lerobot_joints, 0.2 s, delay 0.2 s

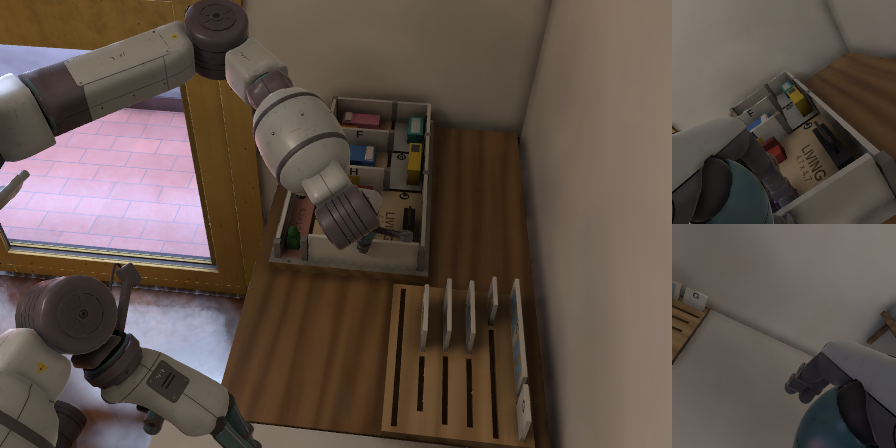R joints 123 43 -76 127 62 -98 81, 652 -75 250, 0 -1 -100, 100 -5 0, 119, tips 21 -14 152, 30 130 154, 6 130 155. L joints 132 59 -113 102 65 -112 142, 688 499 71, -5 15 -99, 20 -97 -16, 3, tips 22 -46 153, 30 -68 154, 6 -69 155. Torso joints 358. Base. Camera 947 -425 1042, -23 68 -70, 95 33 0
{"right_j1.pos": 123.4, "right_j2.pos": 43.3, "right_j3.pos": -76.0, "right_j4.pos": 126.9, "right_j5.pos": 61.9, "right_j6.pos": -97.8, "right_j7.pos": 81.0, "right_grip.pos": 100, "right_thumb_x.pos": 21.3, "right_thumb_y.pos": -13.6, "right_thumb_z.pos": 151.9, "right_index_x.pos": 29.9, "right_index_y.pos": 129.6, "right_index_z.pos": 153.6, "right_middle_x.pos": 5.7, "right_middle_y.pos": 130.3, "right_middle_z.pos": 154.5, "left_j1.pos": 131.5, "left_j2.pos": 58.9, "left_j3.pos": -113.4, "left_j4.pos": 101.8, "left_j5.pos": 64.7, "left_j6.pos": -111.7, "left_j7.pos": 141.8, "left_grip.pos": 2, "left_thumb_x.pos": 22.0, "left_thumb_y.pos": -45.6, "left_thumb_z.pos": 152.6, "left_index_x.pos": 30.1, "left_index_y.pos": -68.2, "left_index_z.pos": 154.4, "left_middle_x.pos": 5.6, "left_middle_y.pos": -68.9, "left_middle_z.pos": 154.7, "t1.pos": 358.0, "forward.pos": 0.0, "left.pos": 0.0, "turn_left.pos": 0.0}

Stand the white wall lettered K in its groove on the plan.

{"right_j1.pos": 123.4, "right_j2.pos": 43.4, "right_j3.pos": -76.0, "right_j4.pos": 126.9, "right_j5.pos": 61.9, "right_j6.pos": -97.7, "right_j7.pos": 81.0, "right_grip.pos": 100, "right_thumb_x.pos": 21.2, "right_thumb_y.pos": -13.5, "right_thumb_z.pos": 151.9, "right_index_x.pos": 30.0, "right_index_y.pos": 129.5, "right_index_z.pos": 153.6, "right_middle_x.pos": 5.7, "right_middle_y.pos": 130.2, "right_middle_z.pos": 154.5, "left_j1.pos": 130.8, "left_j2.pos": 58.3, "left_j3.pos": -113.4, "left_j4.pos": 101.6, "left_j5.pos": 64.4, "left_j6.pos": -111.7, "left_j7.pos": 142.5, "left_grip.pos": 0, "left_thumb_x.pos": 24.5, "left_thumb_y.pos": -67.9, "left_thumb_z.pos": 144.1, "left_index_x.pos": 29.2, "left_index_y.pos": -54.1, "left_index_z.pos": 148.4, "left_middle_x.pos": 6.0, "left_middle_y.pos": -62.4, "left_middle_z.pos": 151.9, "t1.pos": 357.8, "forward.pos": -0.1, "left.pos": 0.1, "turn_left.pos": 0.0}
